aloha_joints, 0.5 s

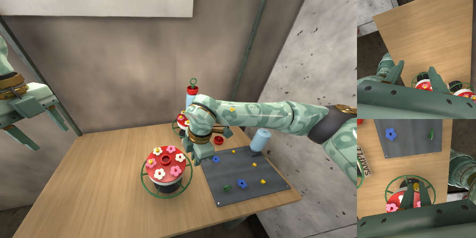R joints 96 25 -89 112 -128 111 -57, 407 -62 161, 0 0 -100, -95 -30 0, 14. L joints 129 72 -95 119 -120 134 -109, 379 339 316, 1 0 -100, 95 -32 1, 60. Torso joints 321. Base. Head 0 38. Camera 159 0 542, 79 0 -61, 0 -100 0
[2.246, 1.253, -1.664, 2.070, -2.093, 2.344, -1.904, 0.54, 1.674, 0.438, -1.546, 1.959, -2.226, 1.943, -0.989, 0.13, 0.321, 0.000, 0.000, 0.000, 0.000, 0.661]

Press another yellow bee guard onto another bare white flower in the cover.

[2.246, 1.253, -1.663, 2.070, -2.092, 2.343, -1.903, 0.54, 1.722, 0.121, -1.512, 1.804, -2.196, 1.988, -0.849, 0.00, 0.321, 0.000, 0.000, 0.000, -0.003, 0.661]
